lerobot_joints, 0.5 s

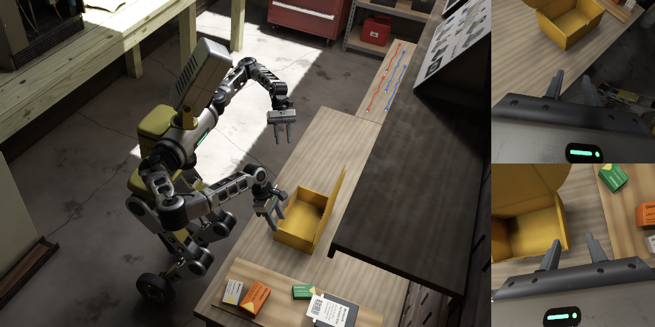R joints 117 46 -103 111 -96 78 -113, 497 -176 140, 48 -1 -88, -2 -100 0, 47. L joints 84 90 -66 133 -67 54 -15, 370 203 156, 42 -63 -65, -84 -54 -2, 35. Torso joints 285. Base. Camera 738 -1130 1347, -26 67 -70, 91 41 5
{"right_j1.pos": 117.0, "right_j2.pos": 45.9, "right_j3.pos": -102.7, "right_j4.pos": 110.8, "right_j5.pos": -96.4, "right_j6.pos": 77.9, "right_j7.pos": -113.0, "right_grip.pos": 43, "left_j1.pos": 83.6, "left_j2.pos": 89.5, "left_j3.pos": -65.9, "left_j4.pos": 133.3, "left_j5.pos": -67.1, "left_j6.pos": 54.4, "left_j7.pos": -15.0, "left_grip.pos": 32, "t1.pos": 284.9, "forward.pos": 0.0, "left.pos": 0.0, "turn_left.pos": 0.0}

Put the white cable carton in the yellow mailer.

{"right_j1.pos": 123.1, "right_j2.pos": 65.4, "right_j3.pos": -99.9, "right_j4.pos": 128.0, "right_j5.pos": -89.0, "right_j6.pos": 85.9, "right_j7.pos": -117.7, "right_grip.pos": 55, "left_j1.pos": 83.5, "left_j2.pos": 91.0, "left_j3.pos": -66.0, "left_j4.pos": 134.2, "left_j5.pos": -67.7, "left_j6.pos": 53.0, "left_j7.pos": -12.6, "left_grip.pos": 32, "t1.pos": 284.9, "forward.pos": 0.0, "left.pos": 0.0, "turn_left.pos": 0.0}
